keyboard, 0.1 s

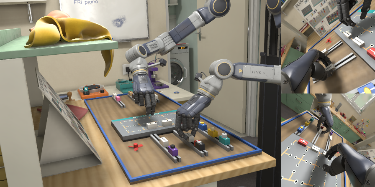R 10 339 1071, 0 100 -2, 19 -2 -98, 22, tips 15 28 124, 23 66 125, 6 65 124, -10 42 57, -22 42 52. L 136 380 918, 0 100 0, 95 0 31, 16, tips 15 -32 125, 24 -62 125, 6 -62 125, -10 -40 66, -21 -39 60. Base. Camera 424, -2 24 97, 100 6 0

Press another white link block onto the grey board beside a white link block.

R> a5 w27 e5 z2 middle 0 1 1 ring 0 0 1 L> w1 x3 thumb 0 -6 -1
